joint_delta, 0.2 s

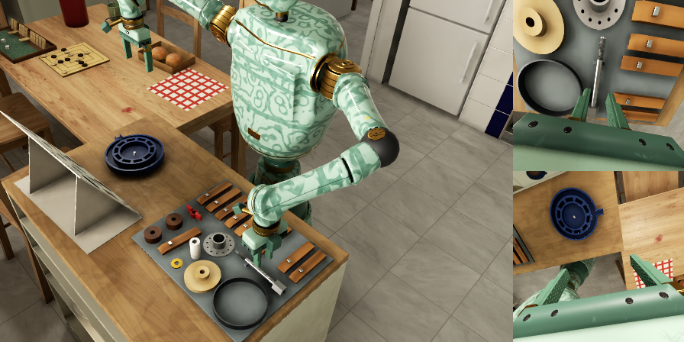R joints 151 71 -127 122 153 -119 86, 352 -342 306, 0 0 -100, 0 -100 0, 110. L joints 100 59 -114 91 -111 83 -88, 484 382 79, 0 -1 -100, -100 8 0, 29. Torso joints 379. Base. Camera 1035 870 1033, -54 -52 -66, -71 70 4

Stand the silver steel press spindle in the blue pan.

R500500500500500499500500 L475507505460506476519500 B500500500
